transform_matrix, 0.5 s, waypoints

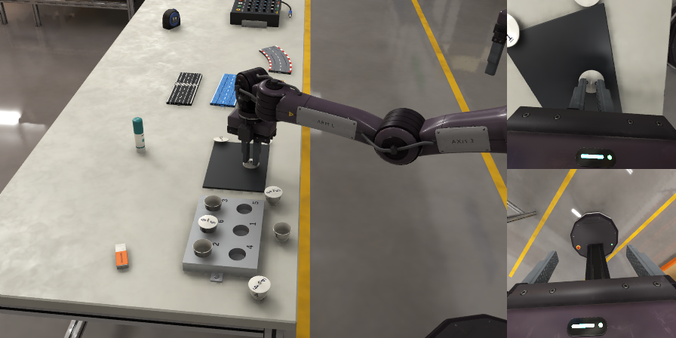R 308 8 307, 0 0 -100, 0 -100 0, 110. L 667 432 27, 0 0 -100, -91 -42 0, 16. Camera -151 1139 797, 60 -53 -60, -64 -77 3
right matrix: 1.000 0.000 -0.002 0.308 0.000 -1.000 -0.002 0.008 -0.002 0.002 -1.000 0.307; gripper: 0.110
left matrix: 0.423 -0.906 -0.001 0.667 -0.906 -0.422 -0.005 0.432 0.004 0.003 -1.000 0.027; gripper: 0.016

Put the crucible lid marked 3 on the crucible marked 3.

right matrix: 1.000 0.000 -0.001 0.308 0.000 -1.000 -0.001 0.008 -0.001 0.001 -1.000 0.307
left matrix: 0.423 -0.906 -0.001 0.667 -0.906 -0.423 -0.004 0.432 0.003 0.003 -1.000 0.026; gripper: 0.000
